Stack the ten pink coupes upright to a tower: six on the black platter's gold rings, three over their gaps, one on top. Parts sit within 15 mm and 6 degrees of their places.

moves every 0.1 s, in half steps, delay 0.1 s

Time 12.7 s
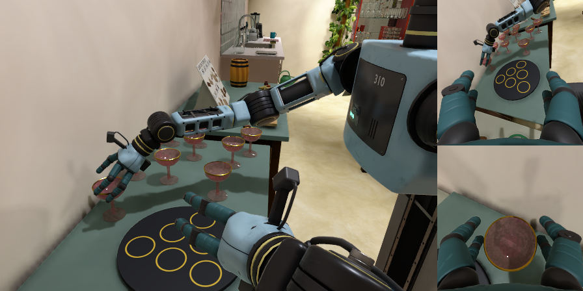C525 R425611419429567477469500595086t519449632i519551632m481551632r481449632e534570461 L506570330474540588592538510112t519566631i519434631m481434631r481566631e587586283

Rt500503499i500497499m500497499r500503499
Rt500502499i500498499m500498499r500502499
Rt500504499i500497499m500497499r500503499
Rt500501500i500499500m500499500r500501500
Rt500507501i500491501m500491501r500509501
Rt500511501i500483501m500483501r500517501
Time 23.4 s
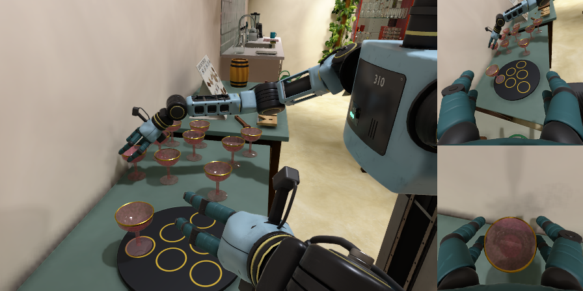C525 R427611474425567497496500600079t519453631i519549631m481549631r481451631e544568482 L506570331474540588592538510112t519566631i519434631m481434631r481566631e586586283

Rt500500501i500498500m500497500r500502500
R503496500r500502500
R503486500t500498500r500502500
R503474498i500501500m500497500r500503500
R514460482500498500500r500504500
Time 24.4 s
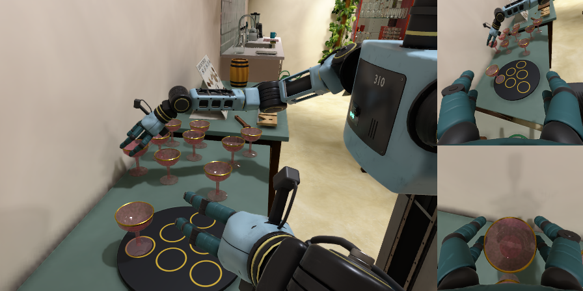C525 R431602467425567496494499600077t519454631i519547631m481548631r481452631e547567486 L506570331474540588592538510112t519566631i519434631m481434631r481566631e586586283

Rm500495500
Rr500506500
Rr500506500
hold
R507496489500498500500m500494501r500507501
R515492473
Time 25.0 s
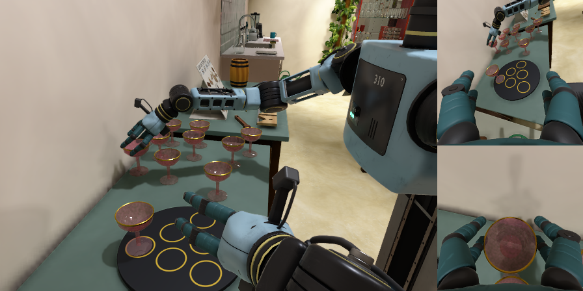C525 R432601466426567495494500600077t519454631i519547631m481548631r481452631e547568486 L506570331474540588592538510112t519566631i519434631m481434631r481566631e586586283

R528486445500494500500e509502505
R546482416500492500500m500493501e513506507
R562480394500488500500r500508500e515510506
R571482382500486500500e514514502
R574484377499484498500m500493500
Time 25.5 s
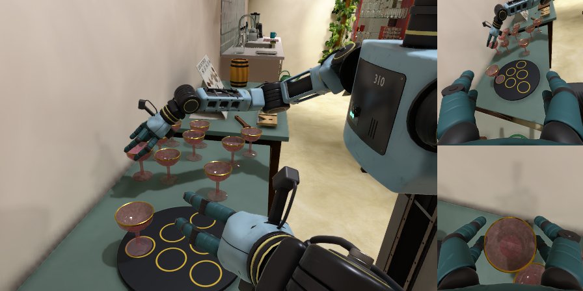C525 R440598449426566491488499599077t519454631i519547631m481548631r481453631e550569488 L506570331474540588592538510112t519566631i519434631m481434631r481566631e587586283

R576486373499482498500
R576486373499482498500m500492500r500508500
R579488373499482498500r500509500
R579488376500482500500e494518476
R580488375500482500500e491518472
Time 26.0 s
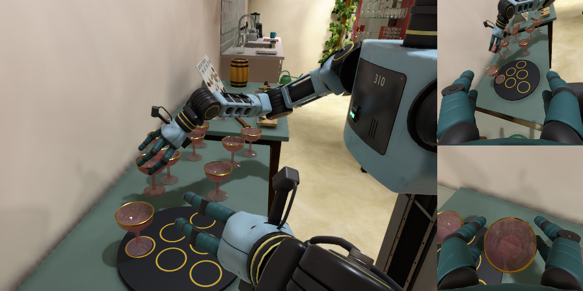C525 R456596423428567483476500597077t519454631i519547631m481547631r481453631e551574484 L506570331474540588592538510112t519566631i519434631m481434631r481566631e586586283

R580490375499482498500e486518465
R580490375499482498500m500492501
R576494376499482498500r500510501
R572500374498482501500m500491501
R561512372498482501500e479524430
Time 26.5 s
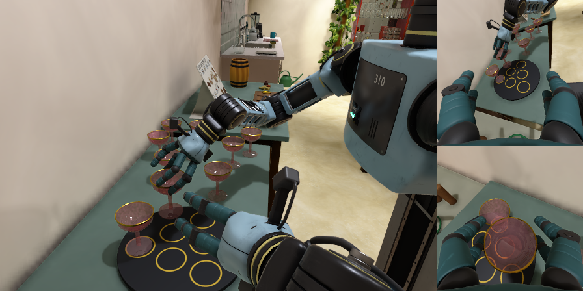C525 R471595397431567474464500593077t519454631i519547631m481547631r481453631e548578475 L506570331474540588592538510112t519566631i519434631m481434631r481566631e586586283

R545524375497484500500r500510500e479520423
R524534390499488498500m500491500r500511500e479516427
R506536412500490500500
R493534442
R484530472m500490500
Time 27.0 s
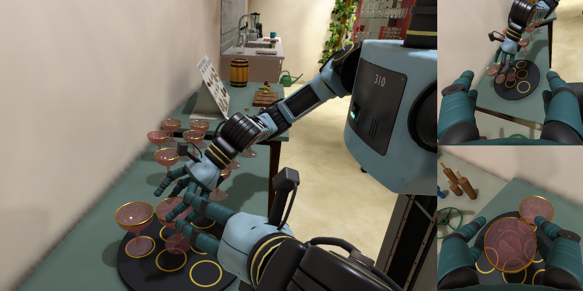C525 R476601376433567468457500590077t519454631i519547631m481547631r481453631e544582461 L506570330474540588592538510112t519566631i519434631m481434631r481566631e586586283

R484530492
R487530503r500511500
R491528505
R495522504r500512500
R500514503
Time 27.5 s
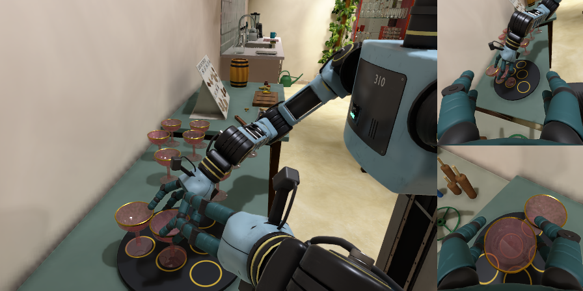C525 R473607375433567468456500590077t519454631i519547631m481547631r481453631e545583460 L506570330474540588592538510112t519566631i519434631m481434631r481566631e586586283

hold
hold
Rm500489501
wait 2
Rm500489500r500512499
Rr500513499
R501500504m500488500
hold
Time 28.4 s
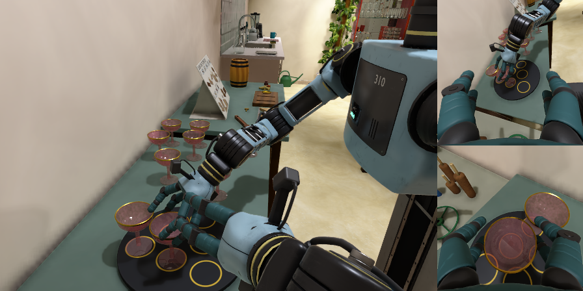C525 R473608375433567468456500590077t519454631i519547631m481547631r481453631e545583460 L506570330474540588592538510112t519566631i519434631m481434631r481566631e586586283

Rr500513500
hold
hold
Rt500489500i500510500m500499502r500502502
Rm500501502r500500503
Rm500503502r500499503
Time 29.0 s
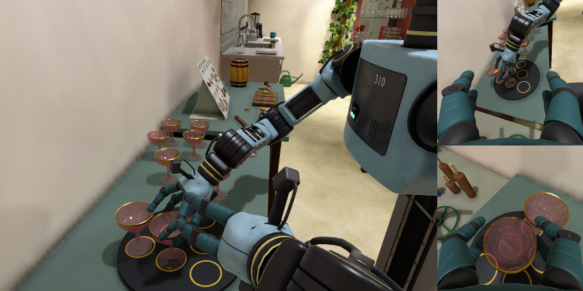C525 R473608375433567468456500590085t519449632i519550631m481548632r481452631e545583460 L506570330474540588592538510112t519566631i519434631m481434631r481566631e586586283

Rm500504501r500498502
Rm500505500r500496500
Rm500505499r500494499
Rm500505499r500494498
Rm500504499r500495498
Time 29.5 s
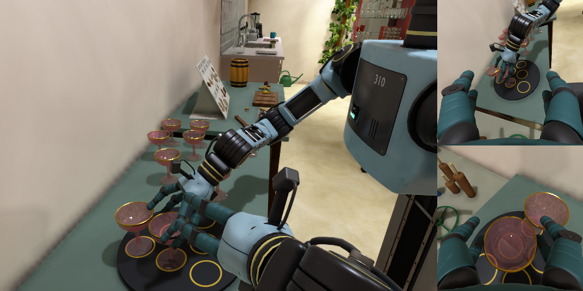C525 R473608375433567468456500590097t519443631i519556631m481554632r481447632e545583460 L506570330474540588592538510112t519566631i519434631m481434631r481566631e586586283

Rm500502499
Rm500501499
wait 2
R503480500
R502462506
R498444524e487480520
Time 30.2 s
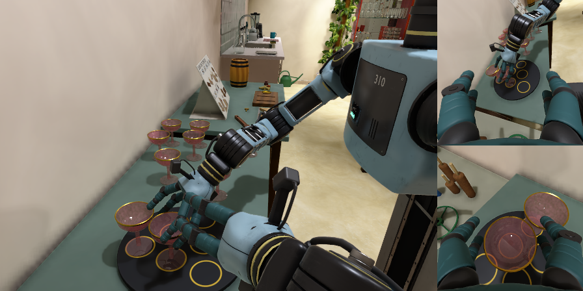C525 R473608375433567468456500590097t519443631i519556631m481556631r481444631e545583460 L506570330474540588592538510112t519566631i519434631m481434631r481566631e586586283

R495436549500502500500e489474539
R491438580e499472561
R488446605499504498500e511474577
R486462622500506500500e524476587
R485476631500506500500e534476590
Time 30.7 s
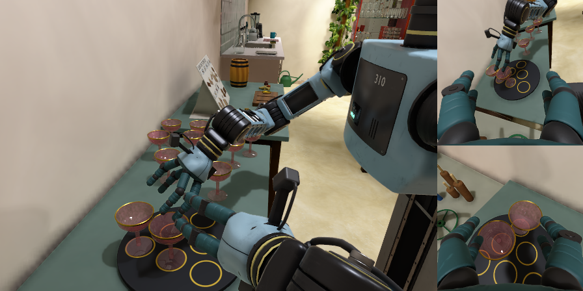C525 R471595388433567468458500591097t519443631i519556631m481556631r481444631e545578472 L506570330474540588592538510112t519566631i519434631m481434631r481566631e586586283

R485490635500506500500e544474590
R485498635500506500500e550472588
R485504635500506500500
R484508636500508500500
R484510636500508500500
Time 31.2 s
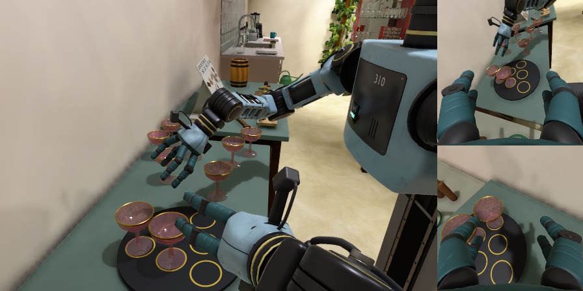C525 R468594413432567470461501592097t519443631i519556631m481556631r481444631e553573487 L506570331474540588592538510112t519566631i519434631m481434631r481566631e586586283

R484510636501508502500
R484512636e550458558
R483512635503506500500e545456551
R483516635500506500500e541456544
R481518633500508500500
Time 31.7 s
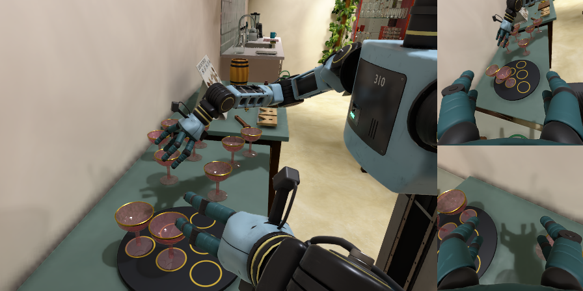C525 R464597443430567474465500594097t519443631i519556631m481556631r481444631e566564502 L506570331474540588592538510112t519566631i519434631m481434631r481566631e586586283

R483520622
R486522607500506500500
R490522581
R491520557
R494512532
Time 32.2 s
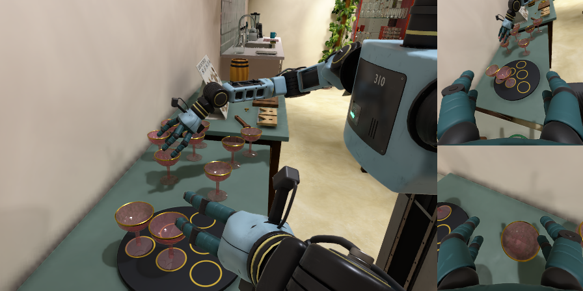C525 R460601465430567476469501595097t519443631i519556631m481556631r481444631e571560505 L506570331474540588592538510112t519566631i519434631m481434631r481566631e586586283

hold
hold
hold
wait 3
R502498496
hold
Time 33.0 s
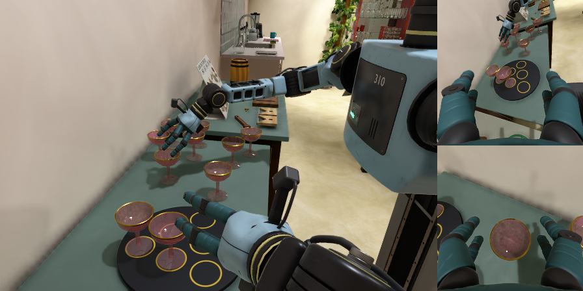C525 R460603468430567477469501595097t519443631i519556631m481556631r481444631e571560505 L506570331474540588592538510112t519566631i519434631m481434631r481566631e586586283

hold
hold
hold
R499518498501500502500
R492534496
R489546496
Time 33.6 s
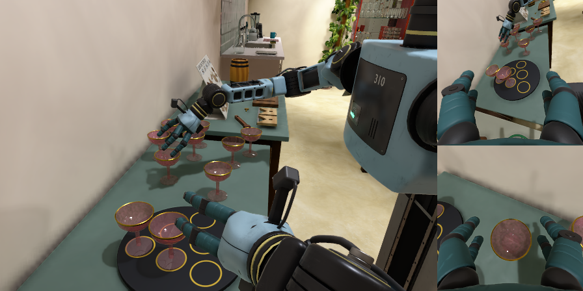C525 R459604468429567477469500595097t519443631i519556631m481556631r481444631e570561505 L506570331474540588592538510112t519566631i519434631m481434631r481566631e586586283

R488544494
R492532496
hold
hold
hold
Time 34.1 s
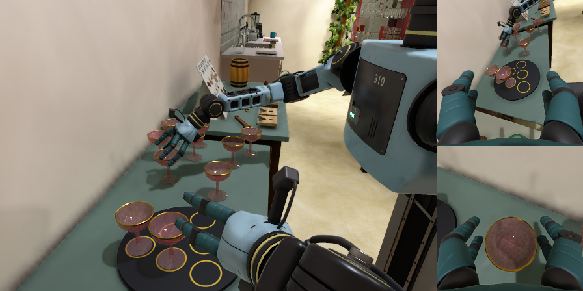C525 R457611467429567477469500595097t519443631i519556631m481556631r481444631e569564503 L506570331474540588592538510112t519566631i519434631m481434631r481566631e586586283

hold
Rt500505500i500495500m500494500r500505500
Rt500511500i500490500m500490500
Rm500495500r500505500
Rt500504500i500496500m500495500r500505500
Rt500502500i500497500m500496500r500505500
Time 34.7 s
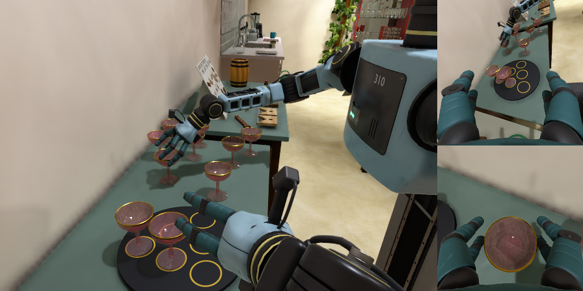C525 R457611467429567477469500595079t519453631i519548631m481550631r481448631e569564503 L506570331474540588592538510112t519566631i519434631m481434631r481566631e586586283

Rt500500499i500499500m500498500r500502500
Rt500504500i500493500m500493501r500507501
Rt500509500i500485500m500485501r500514501
Rt500512500i500480499m500480500r500520500
R503488500t500497500i500504500m500499500r500503500
R503474498
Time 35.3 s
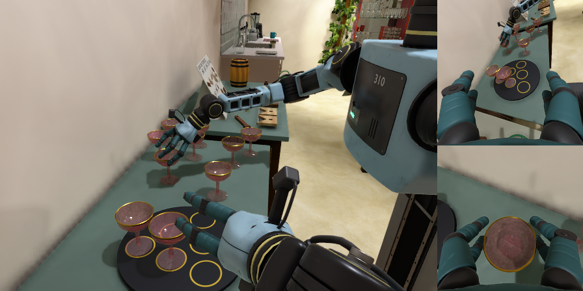C525 R457611467429567477469500595055t519462631i519533631m481546632r481451631e569564503 L506570331474540588592538510112t519566631i519434631m481434631r481566631e586586283

R507458482500494500500r500504500
R509448465500488500500
R511452459500484500500m500497500r500505500
R511464461500486500500r500505500
R508480474m500496500r500505500
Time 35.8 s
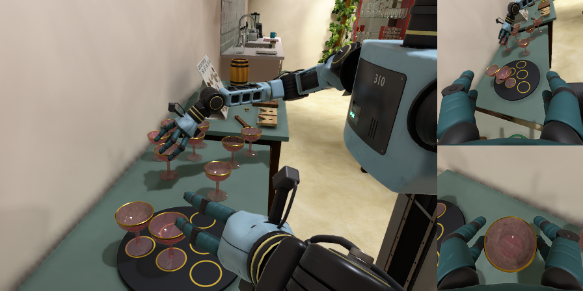C525 R458603462431567473463500593076t519454631i519546631m481549631r481452631e568562504 L506570331474540588592538510112t519566631i519434631m481434631r481566631e586586283

Rm500495500r500505500
R504494495500498500500r500506500
Rm500494500
R503498500m500494500
Rm500493500r500506500
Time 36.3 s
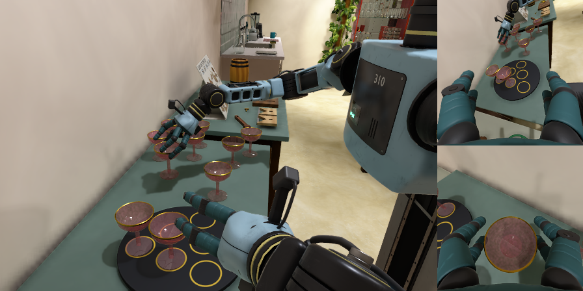C525 R459601460432567471461500592077t519454631i519546631m481548631r481452631e568562504 L506570331474540588592538510112t519566631i519434631m481434631r481566631e586586283

hold
R503498490500498500500r500507501
R506496472500492500500m500493501r500508501
R514494443500482500500
R521492413500472500500m500493501e481506489
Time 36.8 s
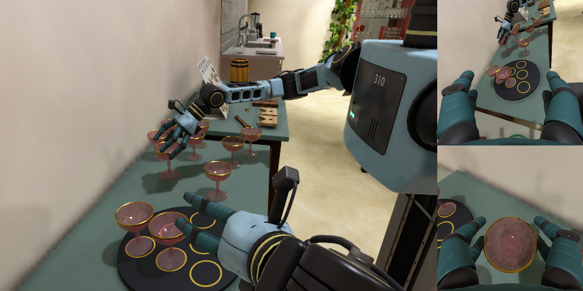C525 R459601457432567469459500591077t519454631i519546631m481548631r481452631e567562503 L506570331474540588592538510112t519566631i519434631m481434631r481566631e586586283

R527490388500462500500r500509501e475508484
R528490380500456500500m500492501e468512479
R530490376500452500500r500510500e464516473
R530492378500452500500e460518468
R530492378500452500500e456518463
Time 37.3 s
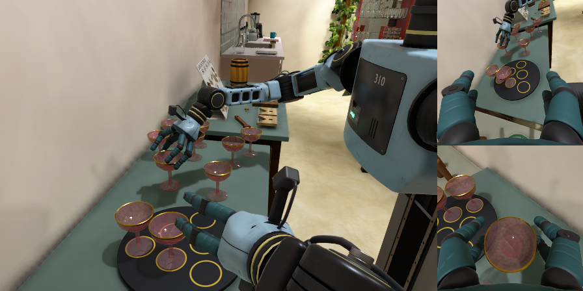C525 R464600434443567452435499576077t519453631i519546631m481548631r481452631e561565499 L506570331474540588592538510112t519566631i519434631m481434631r481566631e586586283

R530496378500452500500m500491501r500510500e453520458
R530502378500452500500e451520452
R530508378497454500500
R527512391497460500500m500490500
R523516412499470498500r500511500
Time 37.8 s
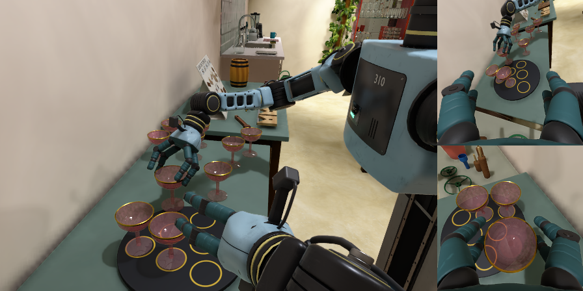C525 R470600412460567438416499554077t519453631i519546631m481548631r481453631e553568491 L506570331474540588592538510112t519566631i519434631m481434631r481566631e586586283

R514520436500480500500m500489500
R505522458
R499526473
R498528484r500512500
R498528491
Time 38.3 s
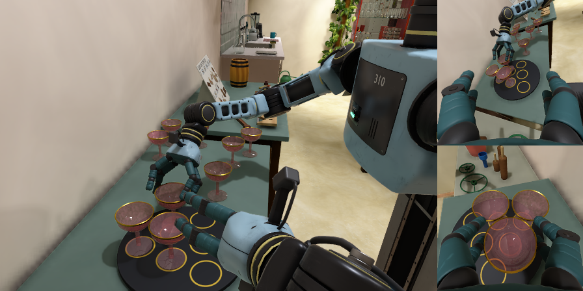C525 R472604398470567432409500541077t519453631i519546631m481547631r481452631e548571484 L506570331474540588592538510112t519566631i519434631m481434631r481566631e587586283

R500522497m500489500
R500514500r500513500
hold
hold
hold
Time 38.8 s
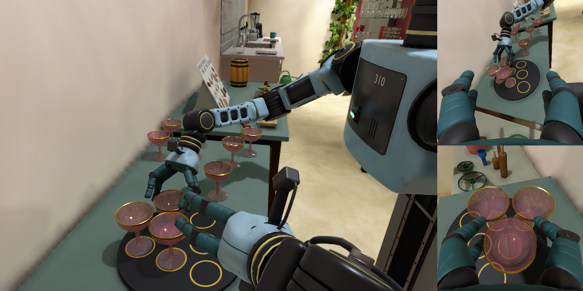C525 R472608397470567432409500541077t519453631i519546631m481547631r481452631e548573482 L506570331474540588592538510112t519566631i519434631m481434631r481566631e587586283

R501502502t500490500i500510500m500500502r500502502
Rm500502502r500500502
Rm500504502r500499502
Rm500504501r500498501
Rm500504501r500495500
Rm500505499r500493499
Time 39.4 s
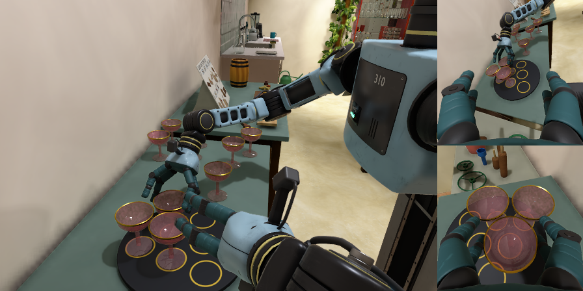C525 R472609397470567432409500541095t519444631i519555632m481551633r481451633e548573482 L506570331474540588592538510112t519566631i519434631m481434631r481566631e586586283

R503498500
hold
Rr500498499
Rm500501499
Rr500499499
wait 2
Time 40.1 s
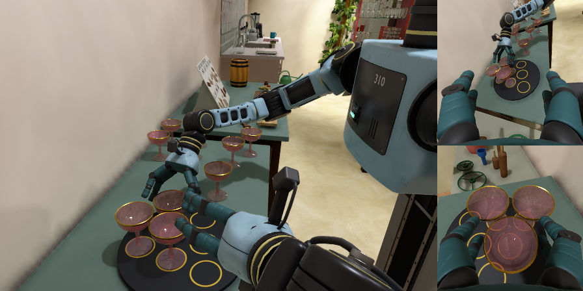C525 R472609397470567432409500541096t519444631i519556631m481556631r481444631e548573482 L506570331474540588592538510112t519566631i519434631m481434631r481566631e587586283

hold
hold
R502500503
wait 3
R503480500
R504462505
R511444524500506500500
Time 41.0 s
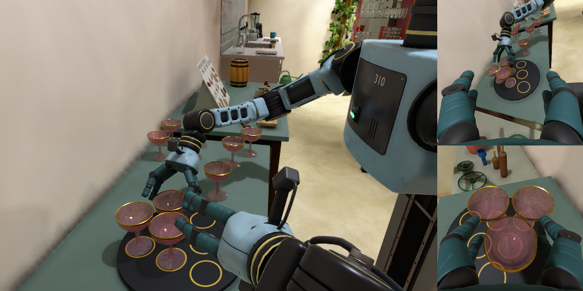C525 R472607397470567432409500541096t519444631i519556631m481557631r481444631e548573482 L506570331474540588592538510112t519566631i519434631m481434631r481566631e586586283

R521436550500514500500
R536438579502524499500
R548448602500528497500e566458585
R555464617502532496500
R558478624502536496500
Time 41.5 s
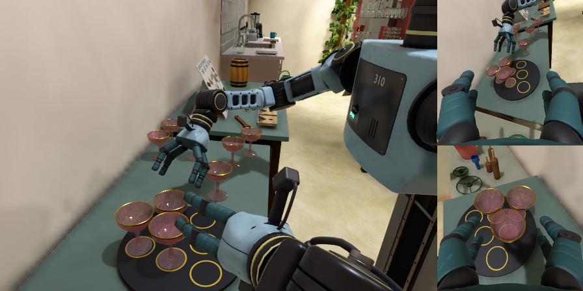C525 R478595413460568438416501555096t519444631i519556631m481557631r481444631e558566496 L506570331474540588592538510112t519566631i519434631m481434631r481566631e586586283

R561490628502538496500
R561498628502540496500
R562504626502540496500
R562506626502542496500
R562508626504542495500
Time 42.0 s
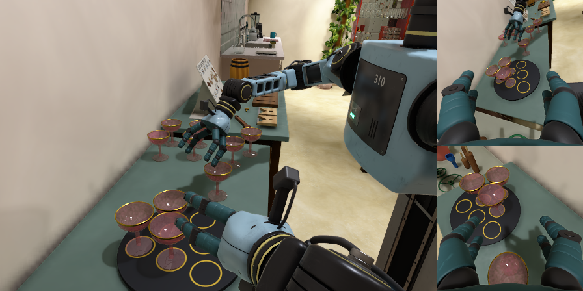C525 R490595439446570453435502576096t519444631i519556631m481557631r481444631e580550511 L506570331474540588592538510112t519566631i519434631m481434631r481566631e586586283

R561510625504542495500
R561510625504540495500
R561510625503540498500
R561508625503540498500
R561508625502540496500
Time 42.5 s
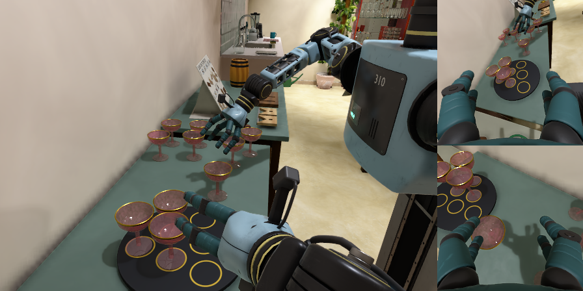C525 R500597463437572470458501591096t519444631i519556631m481557631r481444631e594527513 L506570331474540588592538510112t519566631i519434631m481434631r481566631e586586283

R561510625502538496500
R560512623502536496500
R556518616503532498500
R551522602503528498500
R540524578503520498500
